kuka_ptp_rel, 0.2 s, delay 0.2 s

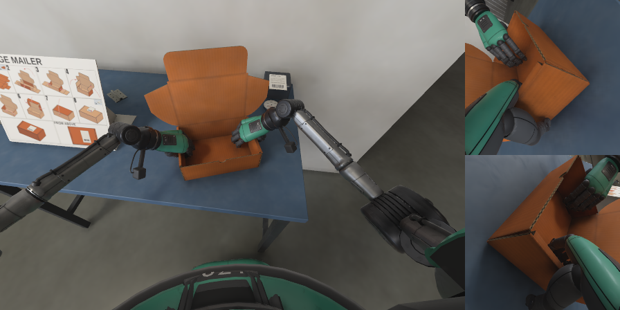R joints 34 25 -33 84 59 -68 -81, 540 -111 25, 40 -7 -92, -9 99 -11, 65, tips 15 7 124, 21 87 125, 4 87 125, -13 87 122, -28 89 109. L joints 36 44 -49 95 70 -50 -59, 502 135 22, 33 5 -94, -13 99 1, 4, tips 16 -42 122, 21 -61 124, 5 -61 125, -12 -61 122, -27 -63 109. Torso joints 304. Base. Head -5 50. Camera 103 -6 550, 59 -6 -81, -9 -100 1

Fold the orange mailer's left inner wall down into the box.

R: PTP_REL {A1 0.07, A2 -0.08, A3 -0.05, A4 -0.11, A5 -0.06, A6 0.00, A7 0.03}
R: GRIP(68.5)
L: PTP_REL {A1 -3.36, A2 1.76, A3 0.16, A4 3.09, A5 -6.43, A6 6.31, A7 0.86}
L: GRIP(0.0)
L: SET_thumb({thumb_x -1.3, thumb_y 9.1, thumb_z 6.7})
L: SET_index({index_x 0.2, index_y -4.5, index_z 2.4})
L: SET_middle({middle_x 0.6, middle_y -2.0, middle_z 1.2})
